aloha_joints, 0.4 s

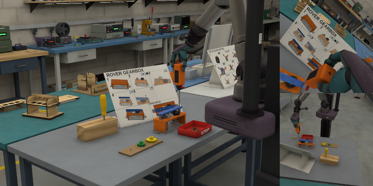R joints 23 28 5 93 31 28 -51, 610 -116 1174, 1 0 -100, 99 15 1, 35, tips 16 21 124, 24 71 125, 8 71 125, -10 43 56, -22 41 51. Torso joints 836. Base. Camera -861 1145 1523, 80 -55 -24, -57 -82 -2
[0.399, 0.483, 0.092, 1.632, 0.541, 0.496, -0.894, 0.37, 0.016, 0.021, 0.124, 0.024, 0.071, 0.125, 0.008, 0.071, 0.125, -0.010, 0.043, 0.056, -0.022, 0.041, 0.051, 0.836, 0.000, 0.000, 0.000]

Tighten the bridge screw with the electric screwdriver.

[0.406, 0.501, 0.101, 1.640, 0.550, 0.477, -0.910, 0.21, 0.019, 0.064, 0.107, 0.021, 0.049, 0.118, 0.006, 0.050, 0.116, -0.011, 0.042, 0.056, -0.021, 0.041, 0.051, 0.836, 0.000, 0.000, 0.000]
